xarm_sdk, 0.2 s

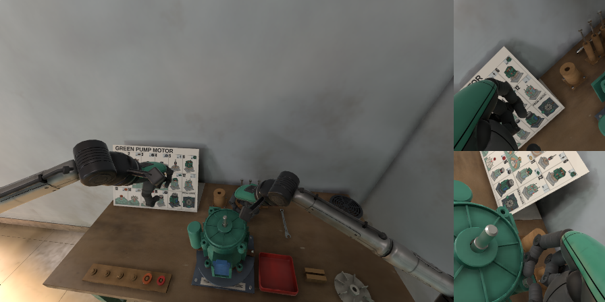R 437 -6 211, 0 -1 -100, 70 71 0, 0, tips 9 39 105, 24 56 108, 6 44 70, -10 41 63, -22 41 57. L 400 231 318, 1 -1 -100, -99 15 -1, 21, tips 17 -22 106, 17 -72 107, 7 -43 74, -10 -40 66, -21 -39 60. Base. Camera 98 10 692, 82 9 -57, 11 -99 0
right.set_servo_cartesian([437.1, -5.9, 211.4, -179.7, 0.1, 135.2])
right.set_gripper_position(0)
right.move_thumb(9.1, 39.2, 105.4)
right.move_index(24.2, 56.2, 108.2)
right.move_middle(6.2, 44.5, 69.8)
right.move_ring(-9.9, 41.5, 62.8)
right.move_little(-21.7, 40.6, 57.1)
left.set_servo_cartesian([400.4, 231.1, 317.6, -179.6, -0.3, -98.6])
left.set_gripper_position(183)
left.move_thumb(16.5, -21.6, 106.1)
left.move_index(16.7, -71.6, 107.3)
left.move_middle(6.7, -43.1, 73.7)
left.move_ring(-9.9, -40.3, 66.2)
left.move_little(-21.4, -39.4, 59.6)
base.move(0.0, 0.0, 0.0)

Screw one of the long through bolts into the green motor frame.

right.set_servo_cartesian([437.6, -6.8, 210.4, -179.6, 0.2, 135.0])
right.set_gripper_position(4)
right.move_thumb(18.8, 42.2, 102.9)
right.move_index(19.7, 52.7, 105.2)
right.move_middle(6.2, 44.5, 69.1)
right.move_little(-21.5, 40.7, 57.2)
left.set_servo_cartesian([400.6, 231.1, 317.6, -179.6, -0.3, -98.6])
left.set_gripper_position(189)
left.move_middle(6.7, -43.9, 73.2)
left.move_ring(-9.9, -40.0, 65.5)
left.move_little(-20.9, -39.5, 59.0)
base.move(0.1, -0.1, 0.0)
